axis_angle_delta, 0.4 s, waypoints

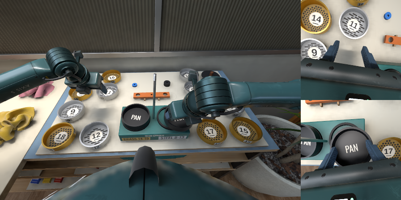R 377 -114 114, 44 8 -89, 18 -98 0, 76. L 516 211 111, 44 -5 -90, -8 -100 1, 60. Base. Head -2 47. Camera 109 -2 480, 68 -2 -73, -3 -100 0

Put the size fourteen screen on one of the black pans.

right position: -1.0 1.3 -0.3; rotation: 0.64 0.76 0.10 0.3; gripper: 8.1
left position: 5.8 8.0 -1.8; rotation: 0.10 -0.68 0.73 0.4
base: -0.1 0.0 0.0
head: 0.1 0.0
